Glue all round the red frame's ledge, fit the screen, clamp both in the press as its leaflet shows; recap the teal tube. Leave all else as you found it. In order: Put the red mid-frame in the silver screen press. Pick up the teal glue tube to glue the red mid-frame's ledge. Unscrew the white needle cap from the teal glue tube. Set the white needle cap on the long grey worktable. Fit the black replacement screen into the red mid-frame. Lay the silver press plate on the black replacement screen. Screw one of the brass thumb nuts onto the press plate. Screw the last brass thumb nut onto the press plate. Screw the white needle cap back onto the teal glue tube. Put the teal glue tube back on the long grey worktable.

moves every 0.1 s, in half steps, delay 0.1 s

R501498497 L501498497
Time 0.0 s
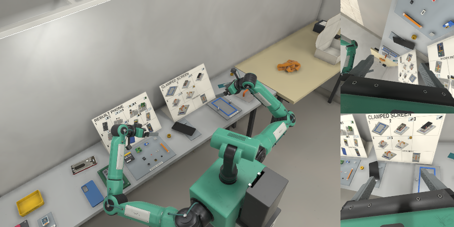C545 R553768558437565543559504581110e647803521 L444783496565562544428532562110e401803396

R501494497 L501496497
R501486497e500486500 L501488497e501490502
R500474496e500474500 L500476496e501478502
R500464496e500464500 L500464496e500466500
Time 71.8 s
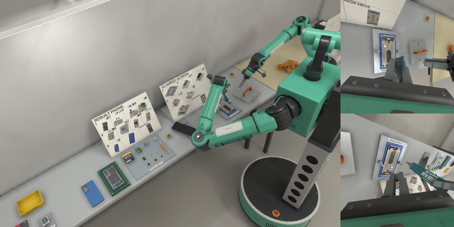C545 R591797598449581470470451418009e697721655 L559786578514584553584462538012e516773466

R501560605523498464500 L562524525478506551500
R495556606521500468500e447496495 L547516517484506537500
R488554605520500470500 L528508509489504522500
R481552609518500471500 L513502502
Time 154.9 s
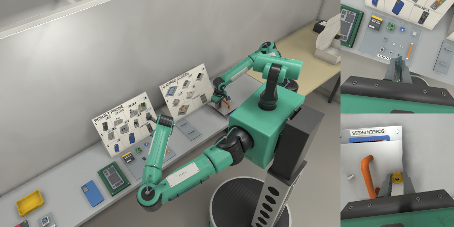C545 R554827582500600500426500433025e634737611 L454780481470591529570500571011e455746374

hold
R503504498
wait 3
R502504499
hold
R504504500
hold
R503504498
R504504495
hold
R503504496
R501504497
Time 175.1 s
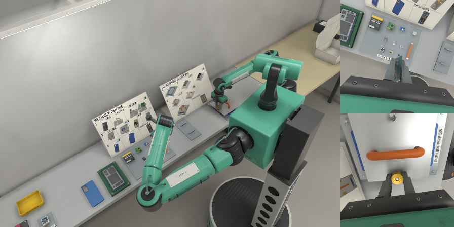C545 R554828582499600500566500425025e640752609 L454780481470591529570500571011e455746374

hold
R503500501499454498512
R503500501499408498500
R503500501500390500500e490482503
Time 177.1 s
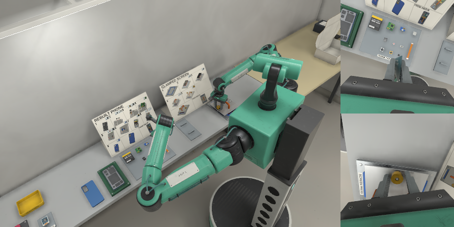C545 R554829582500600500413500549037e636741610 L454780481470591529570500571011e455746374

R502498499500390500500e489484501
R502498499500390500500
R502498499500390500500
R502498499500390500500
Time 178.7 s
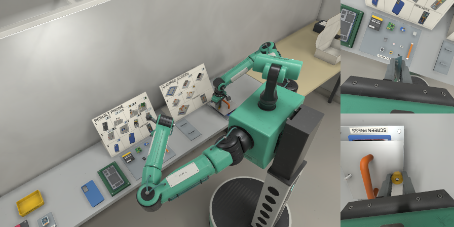C545 R554829582500600499423499437025e635737611 L454780481470591529570500571011e455746374

R503498501502610499500
R503498501502610499500e497508499
R503498501502610499500
R503498501501610497500
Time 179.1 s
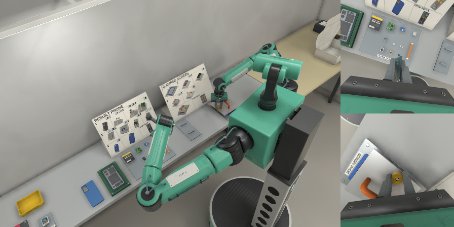C545 R554829582499600499400499504025e636740610 L454780481470591529570500571011e455746374

R503498501501610497500e496506500
R503498501501610497500
R503498501501610497500
R503498501501610497500
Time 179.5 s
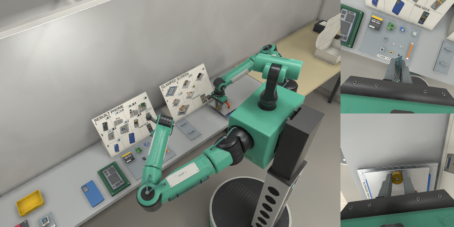C545 R554829582499600500442499582025e637742610 L454780481470591529570500571011e455746374

R503498501499610498500e495510498
R503498501499610498500
R503498501499610498500
R503498501499610498500e497508499
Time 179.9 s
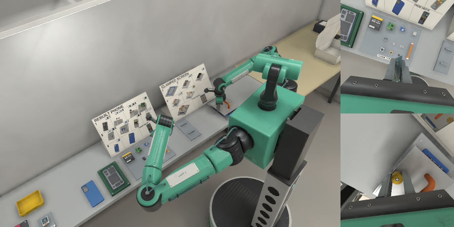C545 R554829582499600501520500598025e638744610 L453780481470591529570500571011e455746374

R503498501499610498500
R503498501499610498500
R503498501499610498500
R503498501497610499500e499510498
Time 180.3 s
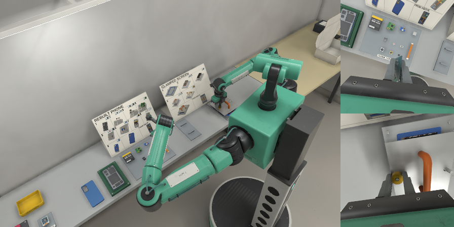C545 R554829582500600501585500552025e639747610 L453780481470591529570500571011e455746374

R503500501498610501500
R503500501500610500500
R503500501500610500500e502510499
R503500501500610500500
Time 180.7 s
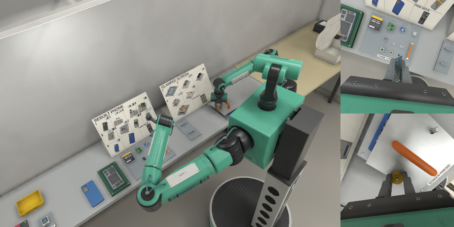C545 R554829582500600500599500484025e639750609 L453780481470591529570500571011e455746374

R503500501500602500500
R503500501500566500500
hold
hold
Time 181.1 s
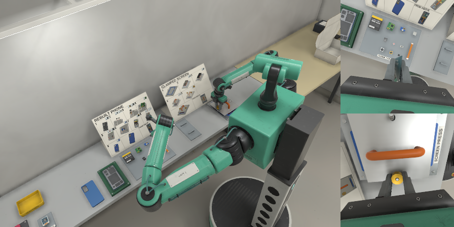C545 R554829582500600500565500424025e640752609 L454780481470591529570500571011e455746374

hold
R503498501500454500512
R503498501500408500500e495486503
R503498501498388501500
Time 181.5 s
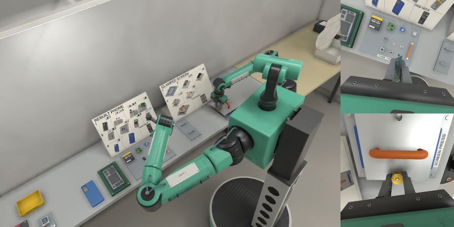C545 R554829582500600500573500432025e640752609 L453780481470591529570500571011e455746374

R502498499498386501500
R502500499500388500500e492488502
R500498500500388500500
R502498499500388500500e490482503
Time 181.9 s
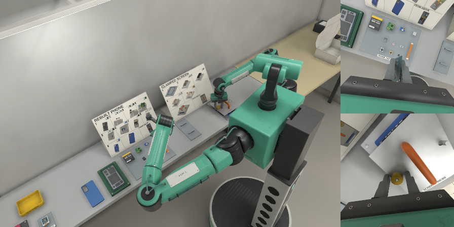C545 R554829583500600500598500519037e639749609 L454780481470591529570500571011e455746374

R501498497498390501500
R501498497498390501500
R502498499500388500500
R503498501501388502500e494486501
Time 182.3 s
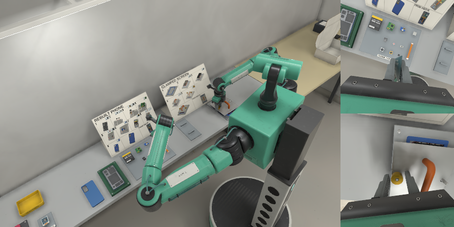C545 R554829582500600500561500579037e638746610 L454780481470591529570500571011e455746374

R502498499500388500500
R502500499500388500500
R502500499498388501500
R502498499498390501500e494488501
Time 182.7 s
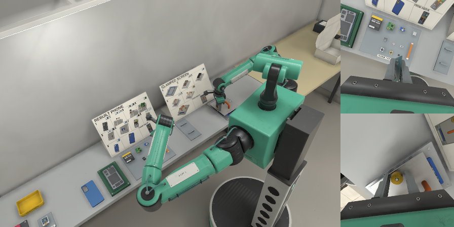C545 R554829582500600500483500598037e637744610 L454780481470591529570500571011e455746374

R502498499500390500500
R502498499500388500500
R502498499500388500500e494488501
R502498499498390501500
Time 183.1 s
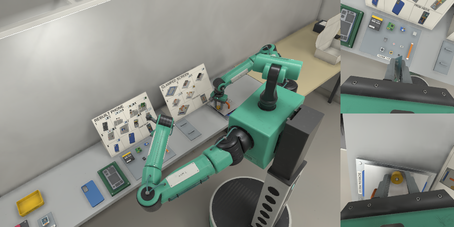C545 R554829582500600500411500545037e636742610 L453780481470591529570500571011e455746374

R502498499500390500500e489484501
R503500501500388500500
R502498499500388500500
R502498499500388500500
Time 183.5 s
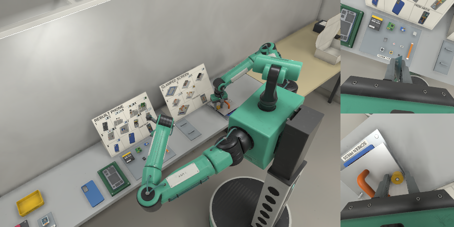C545 R554829582500600500406500465037e635739611 L453780481470591529570500571011e455747374

R502498499500388500500e491488500
R503498501500390500500
R502498499500404500463
R502500499500480500500
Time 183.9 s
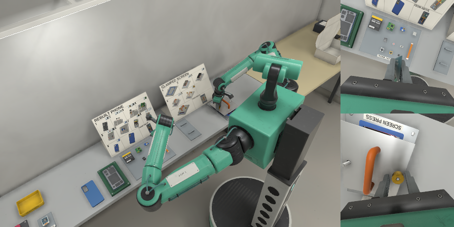C545 R554829582500600500461500408035e634736611 L454780481470591529570500571011e455746374

R501498502500564500500e496500500
R501498502502604499500
R501498502502612499500
R501498502500614500500
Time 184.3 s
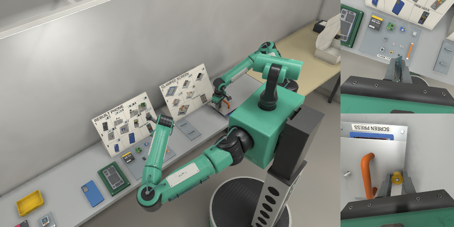C545 R554829582500600500427500432027e634737611 L454780481470591529570500571011e455746374

R501498502500616500500e502512499
R502498503502614499500
R502498503502614499500
R502498503499614498500e500508500
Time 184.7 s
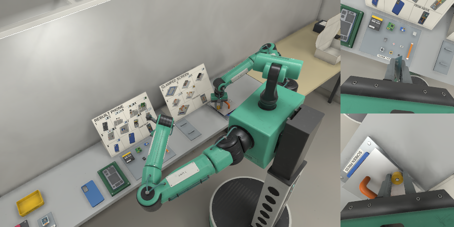C545 R554829582499600500400499508027e636740610 L454780481470591529570500571011e455746374

R504498503499614498500
R504498503501614497500
R503498501501614497500
R503498501499614498500e499512498
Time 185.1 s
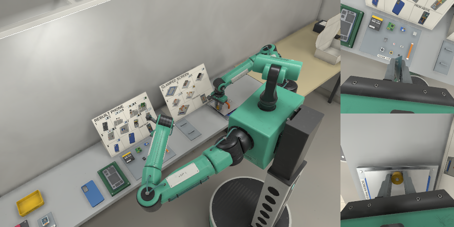C545 R554829582499600500430500572027e637742610 L453780481470591529570500571011e455747374

R503498501499614498500
R503498501499614498500
R503498501499614498500e500508500
R503498501499612498500
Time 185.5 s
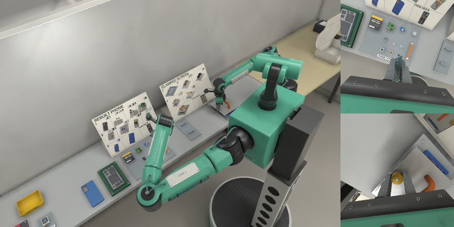C545 R554829582499600500517500599027e638745610 L454780481470591529570500571011e455746374

R503498501499612498500
R503500501499614498500
R503500501500614500500e502510499
R503500501500612500500
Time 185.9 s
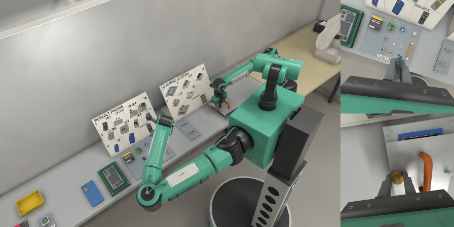C545 R554829582500600500584500554027e639747610 L454780481470591529570500571011e455746374

R503500501500612500500
R503500501500614500500e503514498
R502498499500486500500
hold
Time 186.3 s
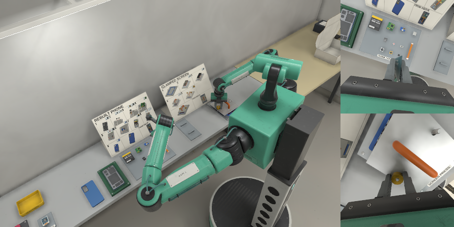C545 R554829582500600500599500485027e639750609 L454780481470591529570500571011e455746374

hold
hold
hold
R502498499500518500500
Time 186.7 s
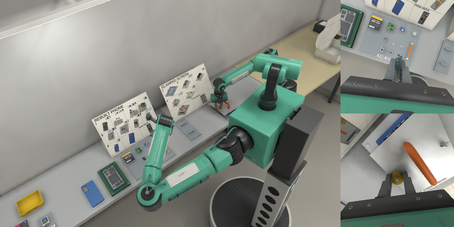C545 R554829582500600500599500512026e639749609 L454780481470591529570500571011e455746374

R502498499500538500500
R502498499500548500500
R502498499500550500500
R502498499500550500500e500504500
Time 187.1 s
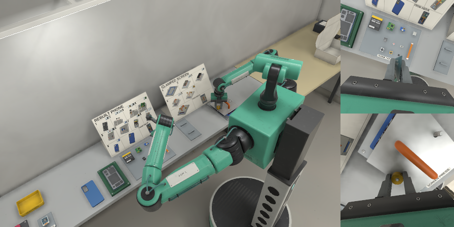C545 R554829582500600500599500487026e640750609 L454780481470591529570500571011e455746374

R502498499500548500500
R502498499500550500500 L502498499
R502498499500548500500
R502498499500532500500
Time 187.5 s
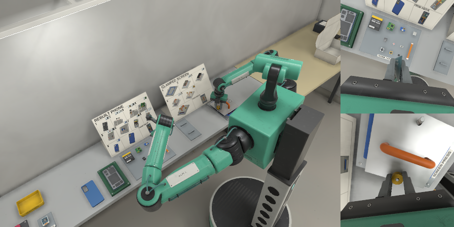C545 R554829582500600500589500455025e640751609 L454780481470591529570500571011e455746374

hold
hold
R502498499500508500517
hold
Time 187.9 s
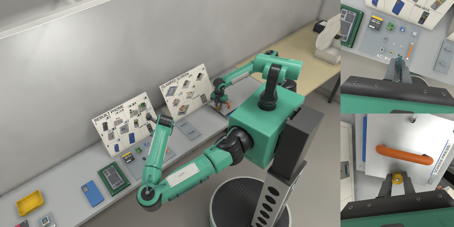C545 R554829582500600500586500448025e640752609 L454780481470591529570500571011e455746374

hold
hold
hold
hold
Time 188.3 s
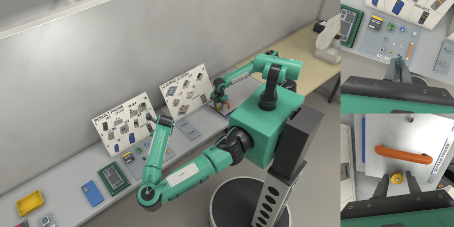C545 R554829582500600500584500446042e640752609 L454780481470591529570500571011e455746374

R502482499
R503466501e499480503
R502452503500496500500
R505446509500488500500
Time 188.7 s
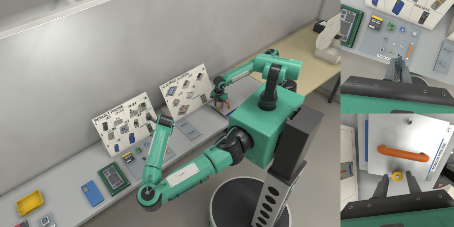C545 R554825583500600500584500446042e641750609 L454780481470591529570500571011e455747374

R510450522500474500500
R516458537500460500503
R521468550500448500500
R523474558500438500500
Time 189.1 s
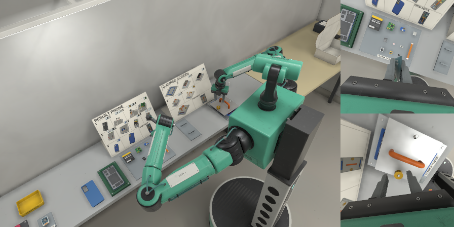C545 R556815588500600500594500466045e645745609 L454780481470591529570500571011e455747374

R524480560500434500500
R524482560500434500500e525482495
R523484558500434500500
R524484560500434500500
